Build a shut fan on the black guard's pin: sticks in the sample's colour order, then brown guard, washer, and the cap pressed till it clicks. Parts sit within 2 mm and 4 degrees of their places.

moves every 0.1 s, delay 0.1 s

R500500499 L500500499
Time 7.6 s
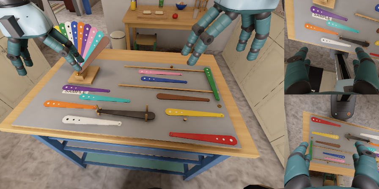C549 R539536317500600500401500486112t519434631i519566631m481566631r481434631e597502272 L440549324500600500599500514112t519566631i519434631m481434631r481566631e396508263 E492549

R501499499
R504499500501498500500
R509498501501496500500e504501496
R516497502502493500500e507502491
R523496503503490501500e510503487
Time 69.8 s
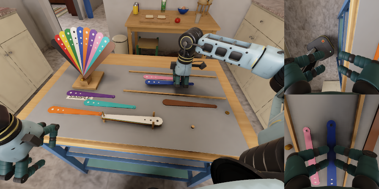C548 R539602368500600500501500400009t519487609i519512609m481514609r481486609e595548315 L431592284500600500513500599028t519522609i519478609m481478609r481522609e380528228 E476548

R461476471500446500500
R459488469500443500500e485494511
R459496468499442500500e483494512
R460499468499442500500e482494512
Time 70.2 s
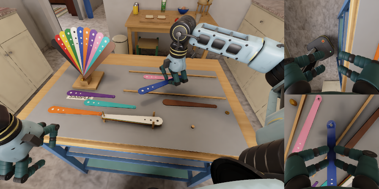C548 R527594358500600501559500419009t519487609i519512609m481514609r481486609e591546319 L431592284500600500513500599028t519522609i519478609m481478609r481522609e380528228 E476548

R459500468499442500500
R459500469500443500500
R459500469500443500500
R459500469499443501500
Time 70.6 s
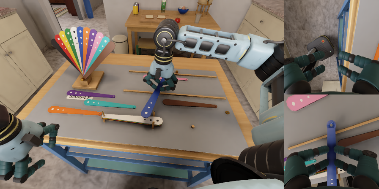C548 R514594349501600500594499467009t519487609i519512609m481514609r481486609e585545322 L431592284500600500513500599028t519522609i519478609m481478609r481522609e380528228 E476548

R459500468499442501500
R459500468499442501500
R459500468500442501500e466496512
R460500469500442500500
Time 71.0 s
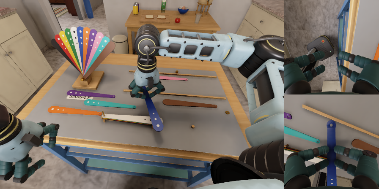C548 R500594339501600500594499534009t519487609i519512609m481514609r481486609e575545327 L431592284500600500513500599028t519522609i519478609m481478609r481522609e380528228 E476548

R460499469500443500500
R461500470499444500500
R464501472499448501500
R469503476499455501500
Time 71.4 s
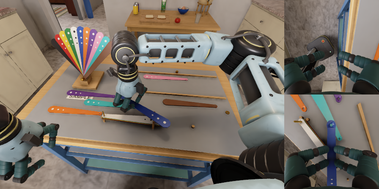C548 R487594328501600501552499586009t519487609i519512609m481514609r481486609e562543331 L431592284500600500513500599028t519522609i519478609m481478609r481522609e380528228 E476548

R479506483500469501500
R489509490500483501500
R496509496
R500507498
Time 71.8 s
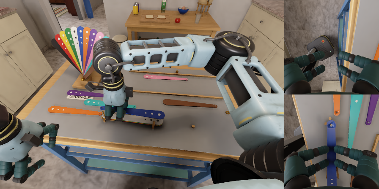C548 R478597322500600500511500599009t519487609i519512609m481514609r481486609e554545332 L431592284500600500513500599028t519522609i519478609m481478609r481522609e380528228 E476548

R501504499
R501502499500500500500
hold
hold
